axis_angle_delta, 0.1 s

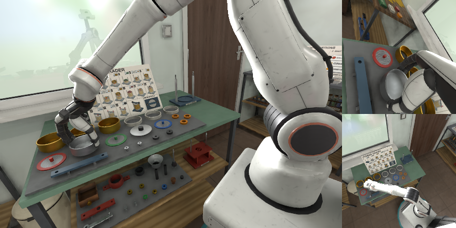R 668 283 52, 7 -14 -99, 88 47 -1, 94, tips 21 10 177, 34 125 178, 9 125 178, -14 57 88, -30 57 79. Base. Camera 56 403 392, 63 -64 -43, -73 -68 -6

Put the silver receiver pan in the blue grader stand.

position: 0.0 0.0 1.9; gripper: 7.9; thumb: 0.1 2.5 -0.2; index: -0.1 -1.2 0.0; middle: 0.0 -1.4 -0.2; ring: 0.0 0.1 -0.4; little: 0.0 0.1 -0.3
base: 0.0 0.0 0.0
